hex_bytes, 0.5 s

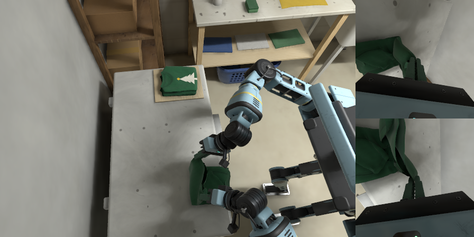R 58 924 326, -62 78 -11, -77 -63 -11, 4. L 73 924 169, -62 75 22, -76 -65 8, 3. Base. Camera 1940, -2 88 48, 100 3 0

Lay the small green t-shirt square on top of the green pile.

81B6717896787F17E6FFF7A466E79A682834875F43800800800
